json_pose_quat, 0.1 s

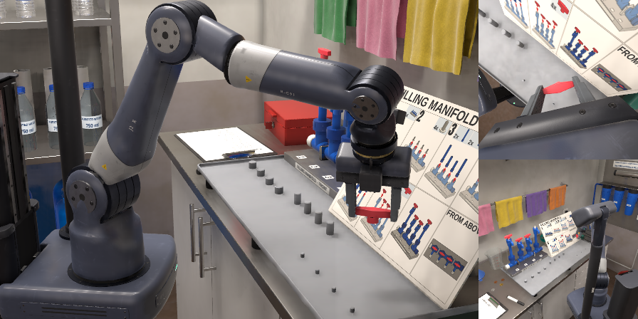R 564 -121 165, 7 33 -94, 98 -18 1, 57. Base. Camera 473 -1126 580, -12 94 -31, 99 13 -1
{"arm": {"position": [0.564, -0.121, 0.165], "rotation": [0.107, -0.758, -0.629, -0.134], "gripper": 0.057}, "base": [0.000, 0.000, 0.000]}

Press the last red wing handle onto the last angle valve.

{"arm": {"position": [0.566, -0.078, 0.197], "rotation": [0.111, -0.765, -0.620, -0.136], "gripper": 0.047}}
